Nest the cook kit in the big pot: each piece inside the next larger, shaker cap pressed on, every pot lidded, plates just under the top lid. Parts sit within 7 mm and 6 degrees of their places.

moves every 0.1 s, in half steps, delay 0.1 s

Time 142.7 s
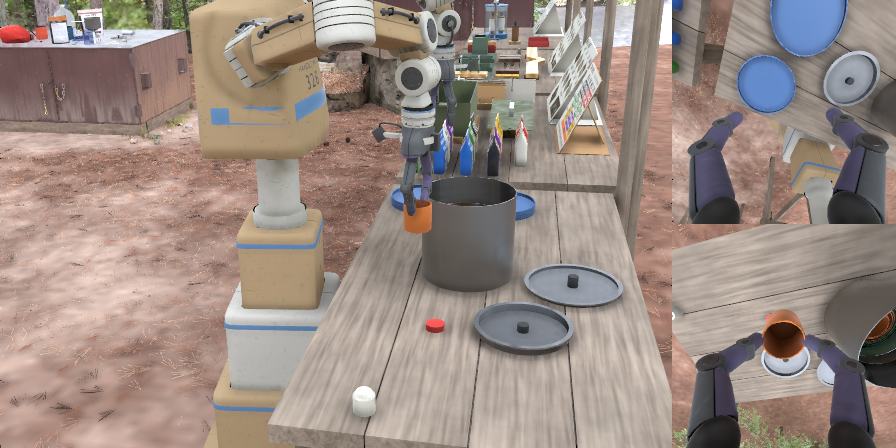C520 R537617593500600499545501589045t500468646i500530646e503529554 L567614742500600500526500403098t500558646i500443647e535524782

R556462586
R557474588
R557484588
R559490588
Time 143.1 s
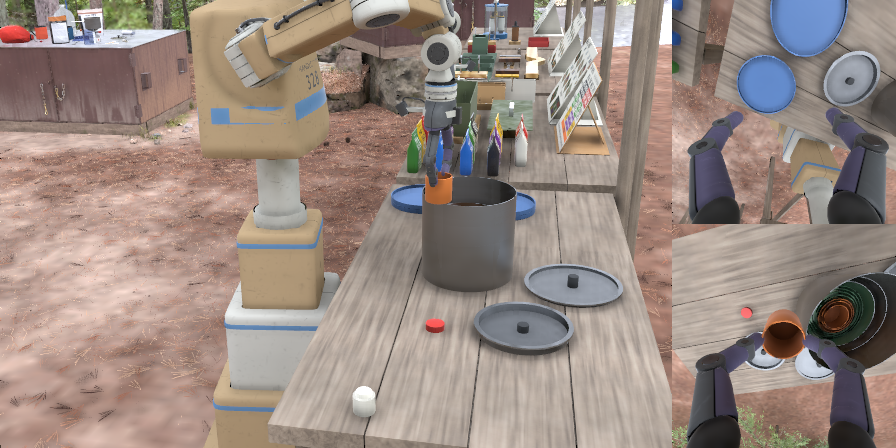C520 R552610614500600499545501589045t500469646i500530646e519522575 L567614742500600500526500403098t500558646i500443647e535524782

R556494586e548500595
R553496583e541502597
R550496578e533506591
R541496561e523508577
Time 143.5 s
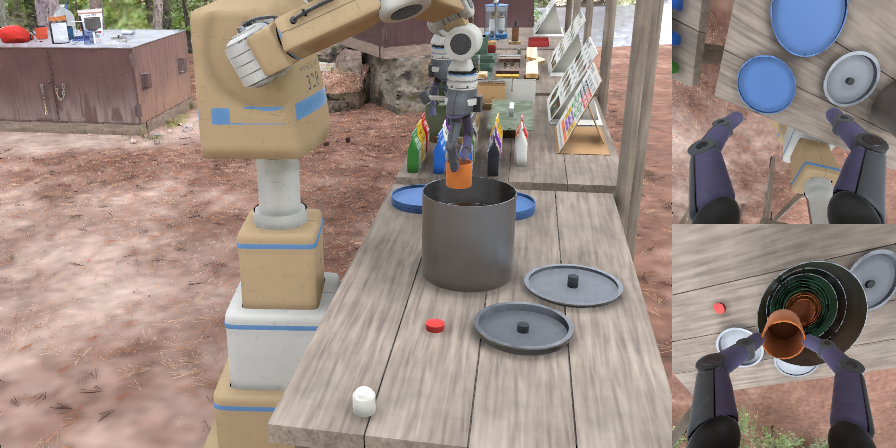C520 R564609632500600500545501589045t500469646i500530646e528522595 L567614742500600500526500403098t500558646i500443647e535524782

R527498540
R512498520
hold
hold
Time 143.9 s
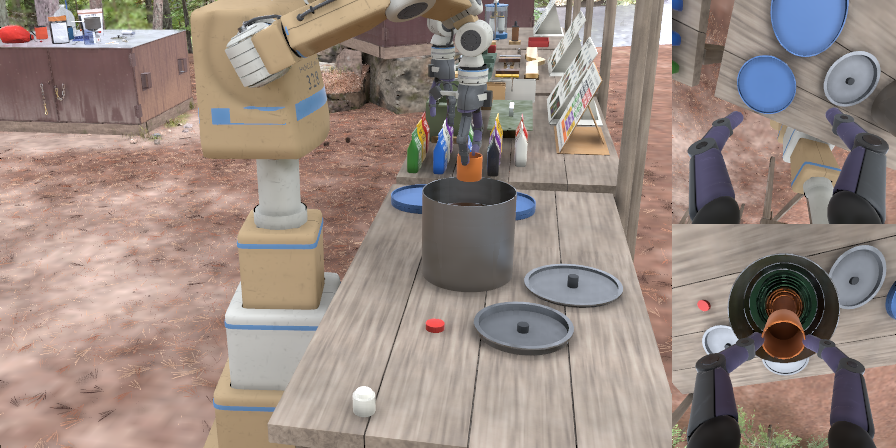C520 R568609638500600500545500589045t500469646i500530646e529523602 L567614743500600500526500403098t500558646i500443647e535524782

hold
R499518496
R499544496
R499568496t500518495i500474491
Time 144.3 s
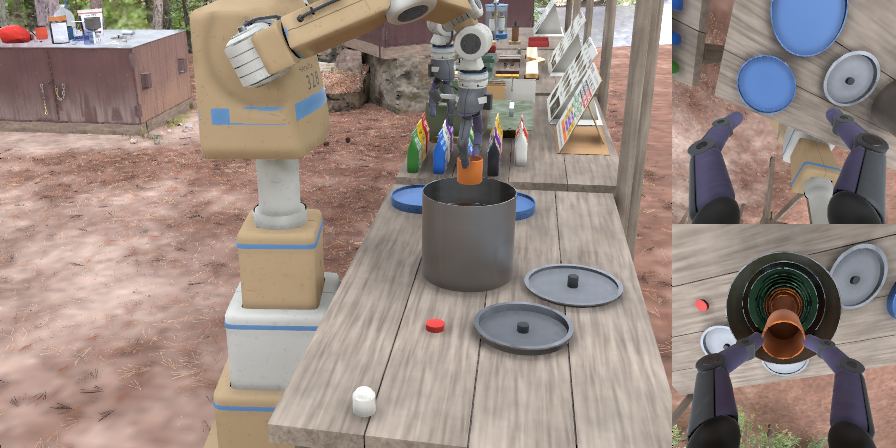C520 R568614638500600500545500589045t500469646i500530646e530526602 L567614743500600500526500403098t500558646i500443647e535524782

R499584496
R498586499
R498584499500500500500
R496568499i500473491
